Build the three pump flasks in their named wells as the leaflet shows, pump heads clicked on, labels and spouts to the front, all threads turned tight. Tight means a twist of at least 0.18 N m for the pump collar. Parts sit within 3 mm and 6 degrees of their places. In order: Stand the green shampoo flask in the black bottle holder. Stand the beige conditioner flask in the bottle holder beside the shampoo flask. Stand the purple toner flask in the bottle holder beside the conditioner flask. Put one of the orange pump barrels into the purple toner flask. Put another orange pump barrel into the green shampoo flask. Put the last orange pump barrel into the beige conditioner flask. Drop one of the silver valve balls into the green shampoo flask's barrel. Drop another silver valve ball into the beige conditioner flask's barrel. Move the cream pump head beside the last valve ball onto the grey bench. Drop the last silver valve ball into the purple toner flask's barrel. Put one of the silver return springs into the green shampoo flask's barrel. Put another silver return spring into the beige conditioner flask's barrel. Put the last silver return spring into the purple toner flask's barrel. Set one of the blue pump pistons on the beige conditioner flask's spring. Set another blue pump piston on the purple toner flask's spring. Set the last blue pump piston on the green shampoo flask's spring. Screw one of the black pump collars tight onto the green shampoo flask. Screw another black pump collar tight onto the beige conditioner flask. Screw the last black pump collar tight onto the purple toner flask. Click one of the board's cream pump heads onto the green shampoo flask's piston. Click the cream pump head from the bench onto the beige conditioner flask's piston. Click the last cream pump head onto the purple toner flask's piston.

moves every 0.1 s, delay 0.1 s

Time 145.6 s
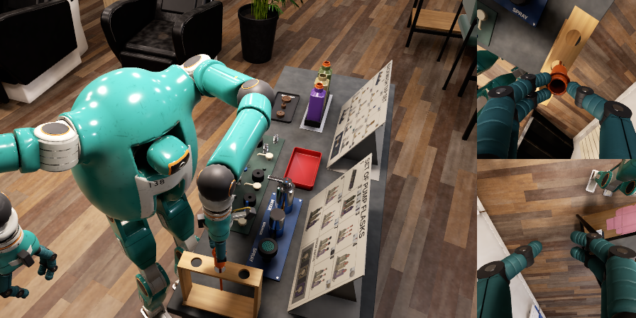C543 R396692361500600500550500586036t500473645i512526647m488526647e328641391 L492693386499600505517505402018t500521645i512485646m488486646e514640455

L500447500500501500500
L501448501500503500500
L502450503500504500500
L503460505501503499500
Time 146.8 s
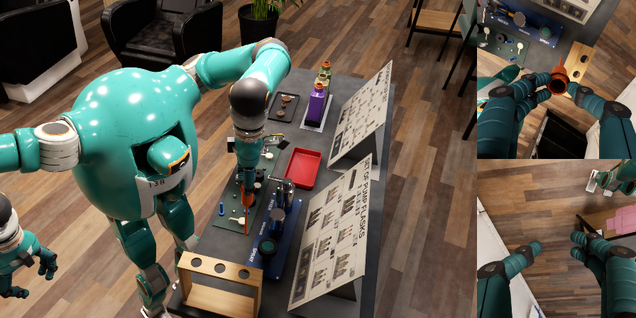C543 R396692361500600500550500586036t500473645i512526647m488526647e328641391 L512659409500600505503505400018t500521645i512485647m488486646e526620477

L538502539501505500500t500488496i500511496
L538502538501504500500
L537502538501504500500
L537502538500505500500
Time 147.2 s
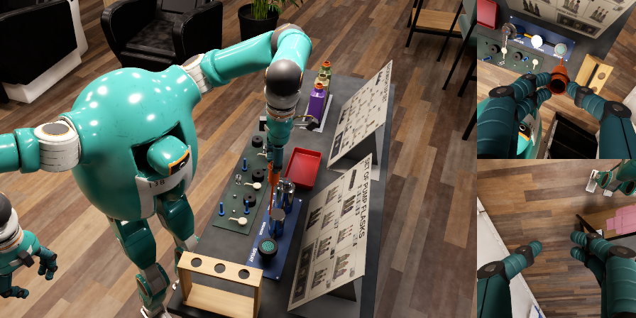C543 R396692361500600500550500586036t500473645i512526647m488526647e328641391 L527660424500600506497506400017t500521645i512486647m488487646e535621490

L538501538500505500500
L538501538501505500500
L537502539501505500500e510506537
L537502538500504500500e508506537
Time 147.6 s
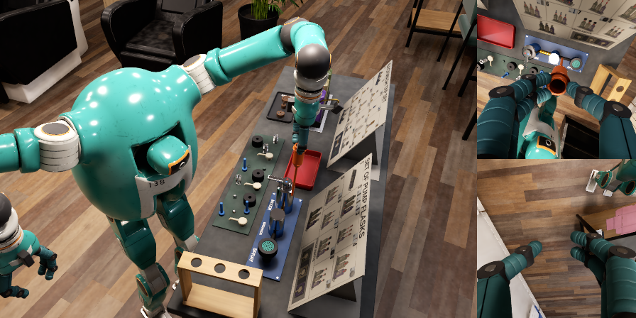C543 R396692361500600500550500586036t500473645i512526647m488526647e328641391 L545661444501600506488506401017t500521645i512486647m488487646e544625512

L537502538500504500500e506507535
L538503539501505500500e505508531
L538500539500505500500
L538503538500504500500
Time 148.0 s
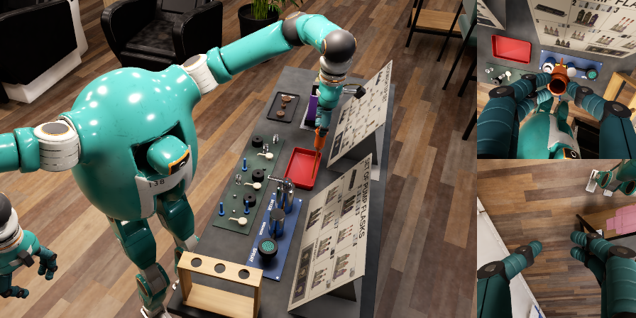C543 R396692361500600500550500586036t500473645i512526647m488526647e328641391 L562662461500600505481505402017t500521645i512486647m488487646e546629527

L538502537500504499500
L540502535501505499500
L542503533501505500500
L543505527500504500500
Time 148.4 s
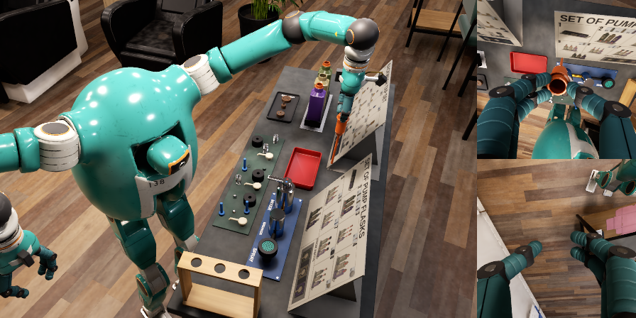C543 R396692361500600500550500586036t500473645i512526647m488526647e328641391 L579663477501600506475505403017t500521645i512486647m488487646e546632535

L545507519500504499500
L541508509501504499500
L533508498501503499500
L521505494500502499500
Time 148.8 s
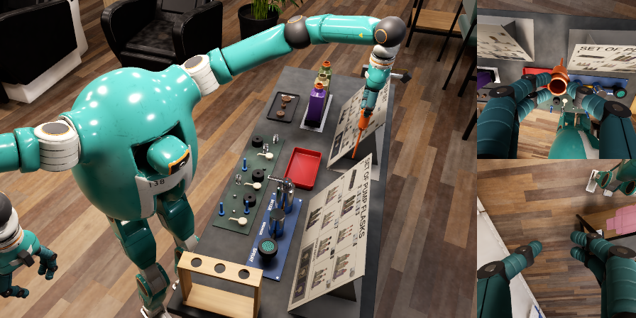C543 R396692361500600500550500586036t500473645i512526647m488526647e328641391 L595666483501600505470505405017t500521645i512486647m488487646e548634532

L509502496
hold
hold
hold
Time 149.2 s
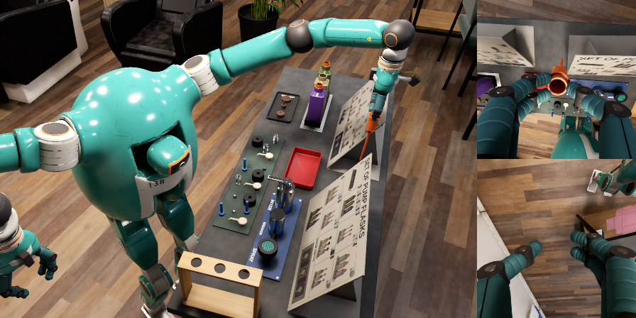C543 R396692361500600500550500586036t500473645i512526647m488526647e328641391 L599667481501600505469505405017t500521645i512486647m488487646e548635527

B499502502
B498506508
B496511517
B493517527
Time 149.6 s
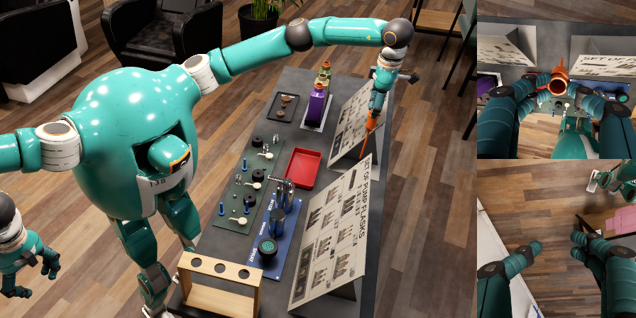C543 R400692363500600500548500588036t500473645i512526647m488526647e332641391 L600667487502600506471506404017t500521645i512486647m488487646e548635532

B490522535
B489526541
B487529546
B486532551
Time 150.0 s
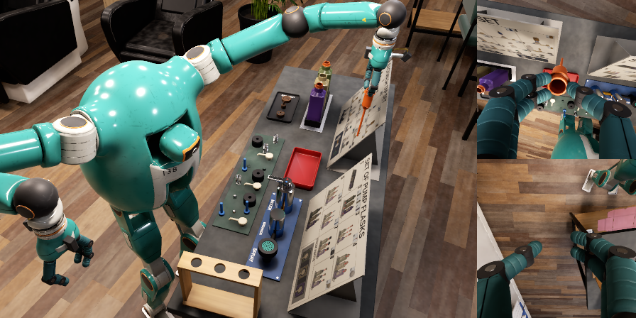C543 R420692372500600500537500593036t500473645i512526647m488526647e348641392 L603667521501600506483506402017t500521645i512486647m488487646e546635559

B485534553
B485534554
B485534554
B485532551
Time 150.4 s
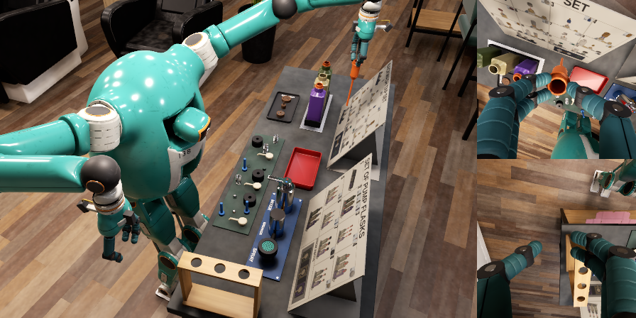C543 R445692388500600500521500598036t500473645i512526647m488526647e371641395 L600667565500600505500505400017t500521645i512486647m488487646e538635593

B486530547
B488527542
B491523536
L500500498 B493518529
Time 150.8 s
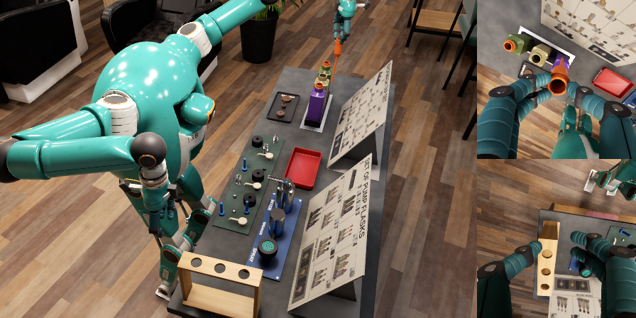C543 R462692404500600500508500600036t500473645i512526647m488526647e388641401 L593667600499600505513505401017t500521645i512486647m488487646e527635619

B495512520
B497506511
hold
hold
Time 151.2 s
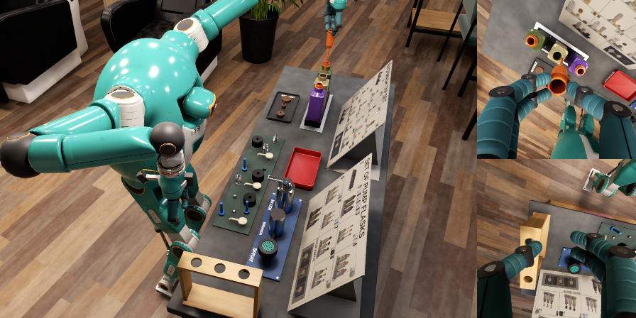C543 R467692409500600500504500600036t500473645i512526647m488526647e392641403 L589667610499600505517505402017t500521645i512486647m488487646e523635627

hold
hold
hold
hold
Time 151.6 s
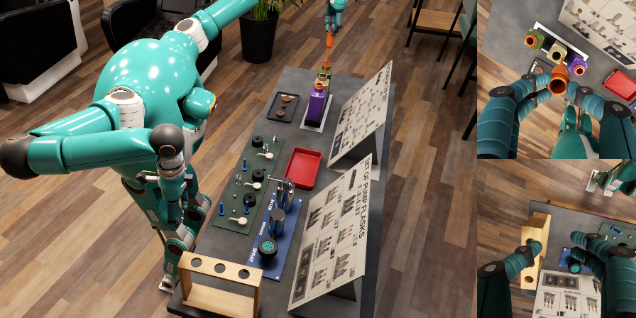C543 R467692409500600500504500600036t500473645i512526647m488526647e392641403 L589667610499600505517506402017t500521645i512486647m488487646e523635626

hold
hold
L499509505502500500500
L498520509504500500500
L498532507503500500500
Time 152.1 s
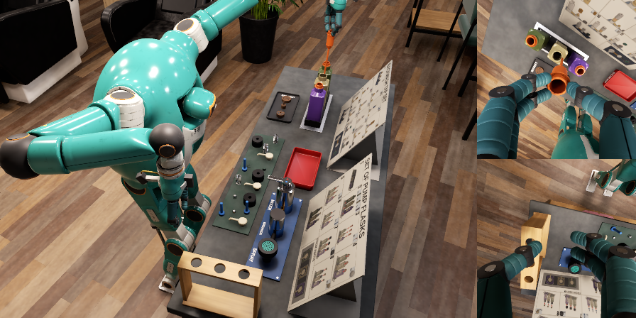C543 R466692409500600500504500600036t500473645i512526647m488526647e392641403 L589670611499600508517508402017t500521645i512486647m488487646e522636629

L499540502501500500500
L499547500
L499550500
L500545501
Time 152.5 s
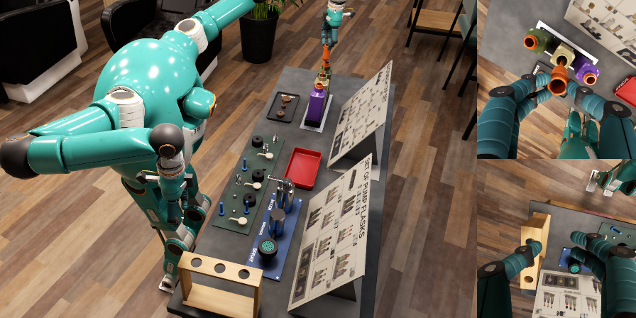C543 R467692409500600500504500600036t500473645i512526647m488526647e392641403 L589689612499600510517510402017t500521645i512486647m488487646e521643634

L500537501
L500528500
L500521500
L500516500
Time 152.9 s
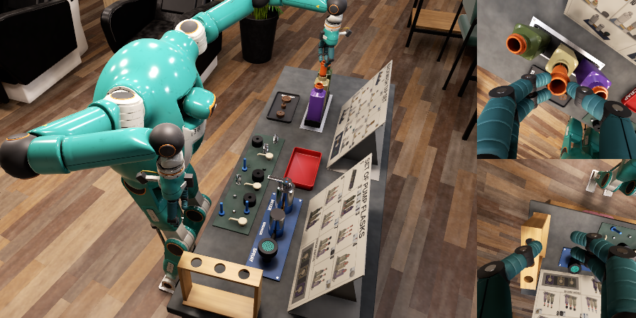C543 R467692409500600500504500600036t500473645i512526647m488526647e392641403 L589704612499600510517510402017t500521645i512486647m488487646e521648636

L499514500
L499512499
L500510500
L500506500
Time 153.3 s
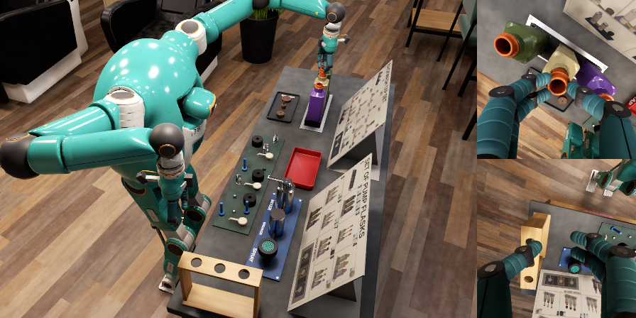C543 R466692409500600500504500600036t500473645i512526647m488526647e392641403 L589710612499600510517510402017t500521645i512486647m488487646e521649636

hold
hold
hold
L500502500
L500504500
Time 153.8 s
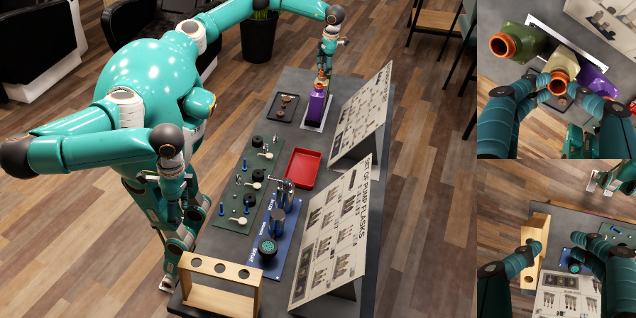C543 R466692409500600500504500600036t500473645i512526647m488526647e392641403 L589711612499600510517510402017t500521645i512486647m488487646e521650637

L500505500
L500506500
L500506500
L500505500
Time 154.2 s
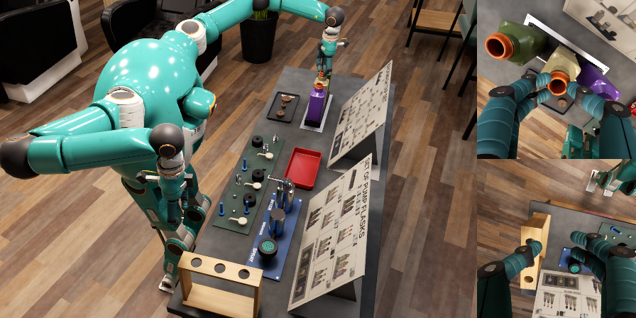C543 R467692409500600500504500600036t500473645i512526647m488526647e392641403 L589713612499600510517510402017t500521645i512486647m488487646e521651637

L500505500e500498499
L500505500
L500500500
Lt500489496i500512495
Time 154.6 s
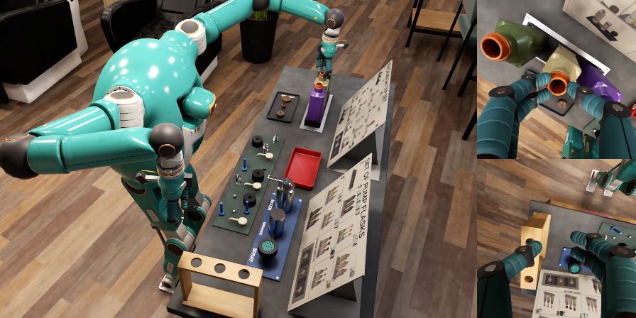C543 R466692409500600500504500600036t500473645i512526647m488526647e392641403 L589714612499600510517510402017t500521645i512486647m488487646e521650636

hold
hold
hold
hold
Lt500493498i500507497m500505498
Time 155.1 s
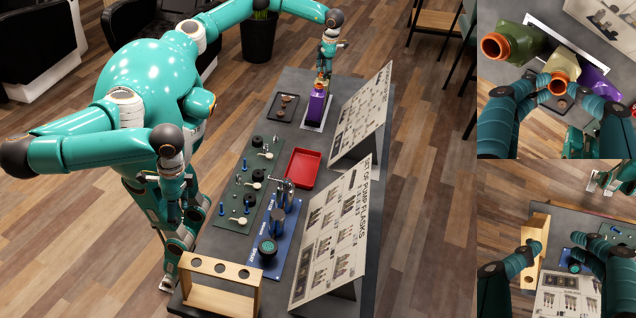C543 R466692409500600500504500600036t500473645i512526647m488526647e392641403 L589714612499600509517510402017t500521645i512486646m488487646e521650636

Lt500499500i500501500m500501500
Lt500501500i500499500m500499500
Lt500502500i500497500m500498500
Lt500503500i500496500m500496500
Lt500506500i500491500m500491500
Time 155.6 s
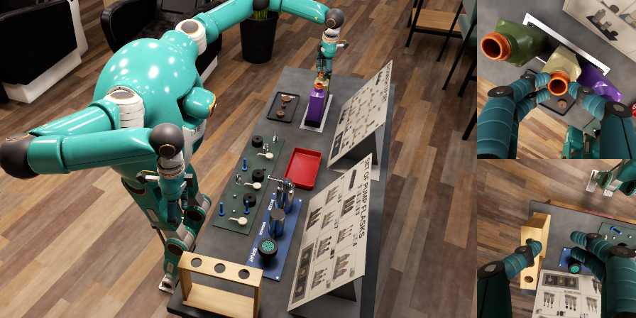C543 R466692409500600500504500600036t500473645i512526647m488526647e392641403 L589714612499600509517510402022t500523645i512483647m488485646e521650636

Lt500507500i500491500m500490500
Lt500503500
Lt500499500
Lt500498500
